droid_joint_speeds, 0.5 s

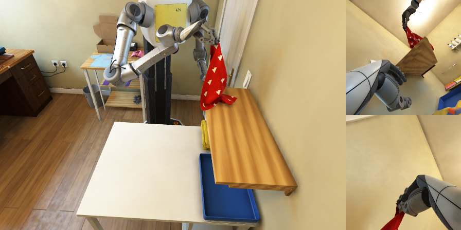R joints 39 36 -37 131 -8 -42 56, 616 -32 1429, 74 53 -42, 33 26 91, 0, tips 18 45 134, 25 54 136, 6 51 135, -11 47 129. L joints -17 19 -25 110 39 18 -30, 526 197 1007, 89 -23 -40, -39 11 -92, 42, tips 14 -22 134, 25 -80 135, 7 -80 136, -11 -81 131. Torso joints 940. Base. Camera 1244 -554 1697, -67 35 -65, 44 90 4

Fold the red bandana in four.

[0.12, -0.04, 0.15, -0.08, -0.11, -0.06, 0.06, 1.00, 0.000, 0.000, 0.000, 0.000, 0.000, 0.000, 0.000, 0.000, 0.000, 0.000, 0.000, 0.000, 0.00, 0.00, 0.00, 0.01, 0.00, -0.01, 0.00, 0.59, 0.000, 0.000, 0.000, 0.000, 0.000, 0.000, 0.000, 0.000, 0.000, 0.000, 0.000, 0.000, -0.002, 0.000, 0.000, 0.000]
